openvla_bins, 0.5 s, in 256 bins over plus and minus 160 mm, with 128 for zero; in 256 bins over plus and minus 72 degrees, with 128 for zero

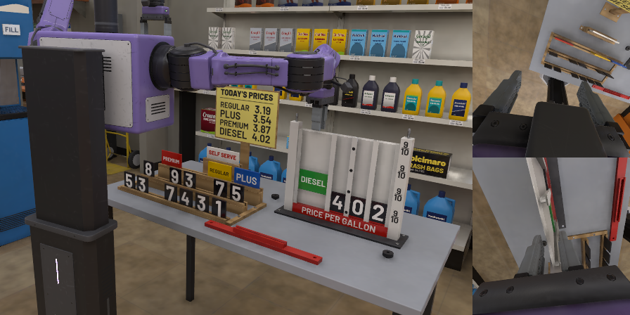R 266 -103 1352, -4 96 26, -58 19 -79, 26. L -312 -456 1625, -4 96 26, 91 15 -39, 94. Base. Camera 558, 4 -96 -26

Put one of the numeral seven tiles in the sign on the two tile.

125 105 123 128 128 128 72 128 128 128 128 128 128 255 128 128 128
